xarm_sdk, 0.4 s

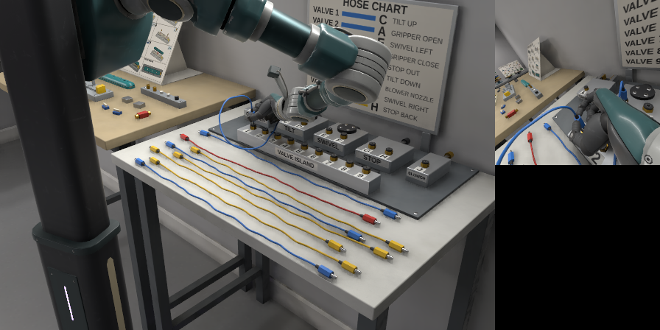R 500 -79 79, -8 83 -54, 99 13 5, 1, tips 18 35 106, 19 58 108, 6 45 62, -10 43 56, -22 42 50. Base. Camera -656 -643 600, 79 39 -46, 43 -90 -2
arm.set_servo_cartesian([500.1, -79.2, 78.6, 175.2, -56.9, 101.4])
arm.set_gripper_position(13)
arm.move_thumb(18.1, 35.1, 106.3)
arm.move_index(19.2, 57.8, 107.9)
arm.move_middle(6.5, 45.4, 62.2)
arm.move_ring(-10.0, 43.2, 55.5)
arm.move_little(-22.0, 41.8, 50.4)
base.move(0.0, 0.0, 0.0)

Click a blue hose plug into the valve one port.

arm.set_servo_cartesian([500.2, -79.7, 69.7, 175.3, -56.8, 101.3])
arm.set_gripper_position(0)
arm.move_thumb(19.0, 47.1, 99.7)
arm.move_index(20.6, 45.8, 101.4)
arm.move_middle(6.5, 45.0, 62.3)
arm.move_ring(-10.1, 43.5, 55.4)
arm.move_little(-21.4, 41.3, 50.4)
